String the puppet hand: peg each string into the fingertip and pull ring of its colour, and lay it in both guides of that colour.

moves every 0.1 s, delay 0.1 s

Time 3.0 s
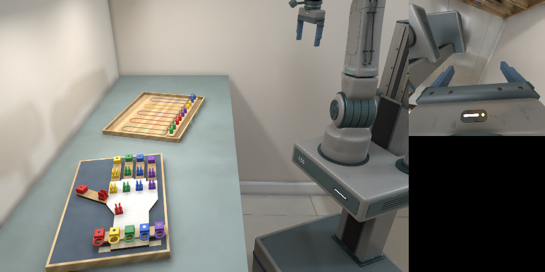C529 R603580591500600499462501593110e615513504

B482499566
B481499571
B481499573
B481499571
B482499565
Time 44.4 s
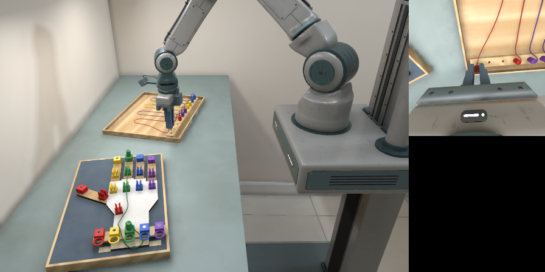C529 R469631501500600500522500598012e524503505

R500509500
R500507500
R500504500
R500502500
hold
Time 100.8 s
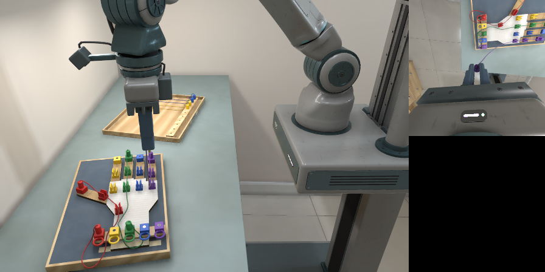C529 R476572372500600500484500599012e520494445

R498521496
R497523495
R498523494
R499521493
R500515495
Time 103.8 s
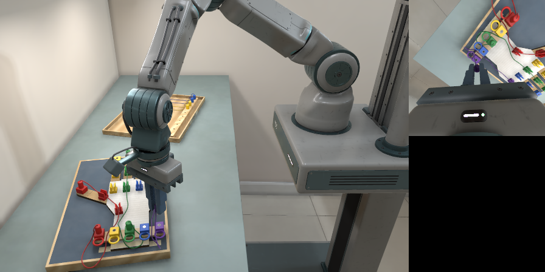C529 R475618383500600500418500558012e503513452

hold
R500500500
hold
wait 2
R500500500
R500503499
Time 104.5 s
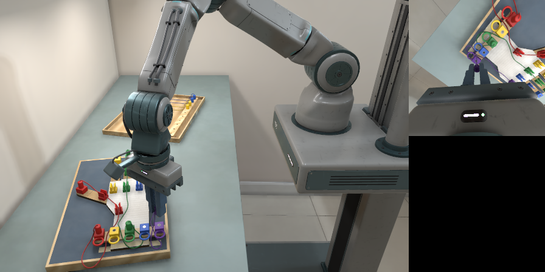C529 R475619382500600500419500558012e503513452

R499506497
R499508498
R500509499
R501509500
R500510500
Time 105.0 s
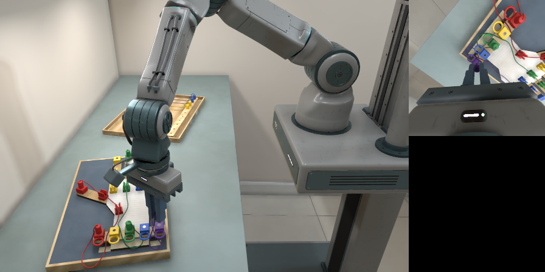C529 R475623382500600500419500558012e502515450

R500509500
R500507500
hold
R500503500
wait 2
R500505500
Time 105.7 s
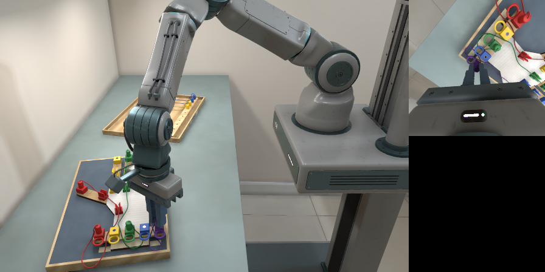C529 R475626382500600500419500558012e501517449

R500508500
R500510500
R500512501
hold
hold
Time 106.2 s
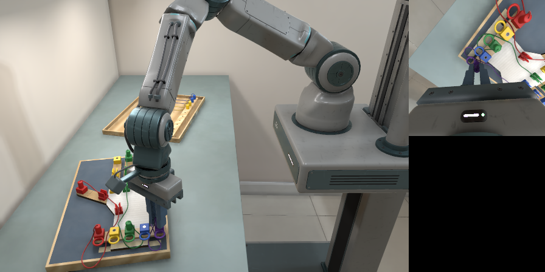C529 R475626382499600499419500558012e501517449

R500507501
R500505501
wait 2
R500504501501500499512
hold
R500503500500500500500
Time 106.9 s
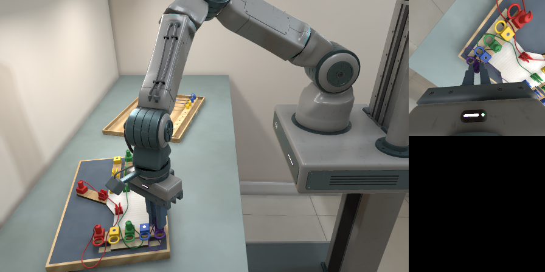C529 R475627382500600500419500558023e501517449

R501500500
R501492500
R500479499
R500477500
R500487500
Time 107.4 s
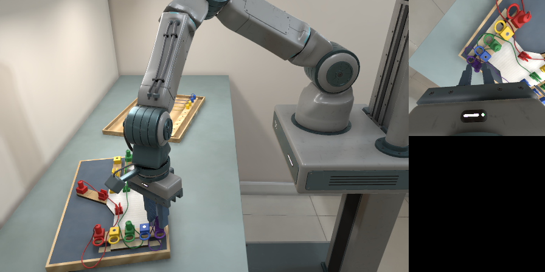C529 R475624382500600500419500558024e502515449

hold
R499500500
R500500500500500500484
Re498503503
hold
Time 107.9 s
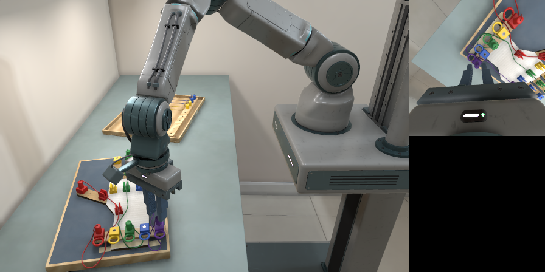C529 R475620381500600500419500558006e503514450

R500500501
R500502500
R500508500
R500511500
R500509500
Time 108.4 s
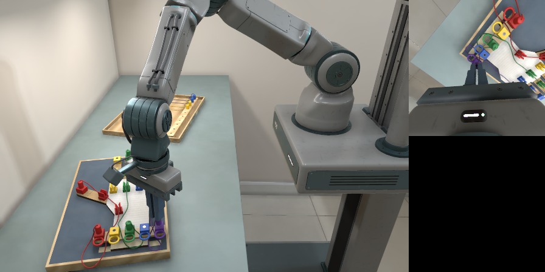C529 R475622382500600500419500558005e502515450

R500511501
R500511500
R500510500
hold
hold
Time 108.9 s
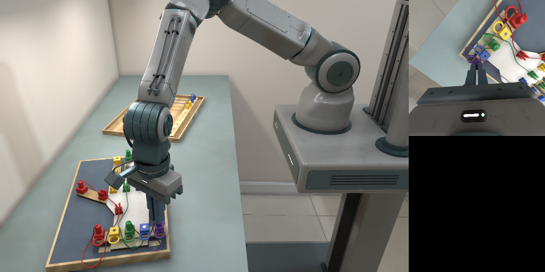C529 R475623381500600500419500558005e501516450

R500501500
R500492501
R500486506
R501482514
R502483530500503500500
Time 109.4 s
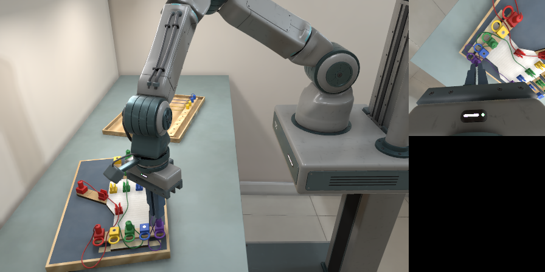C529 R475620383500600500419500558005e503514451

R502484545500507500504e514478535
R503490558500510500500e516479541
R503497564500512500500e518481541
R503502565500513499500
R504503566500514499503
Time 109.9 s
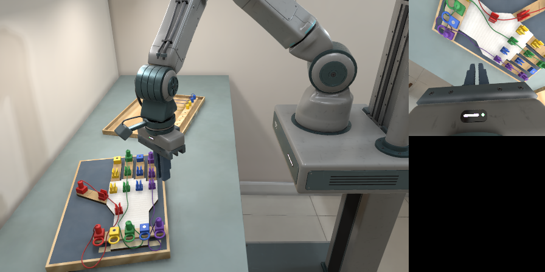C529 R476614411500600500429500570008e510503469

R504502566500514500500
R504502566500513500500e523488534
R504502566501513500500e522492534
R503503566501513500503
R503502565500513500500
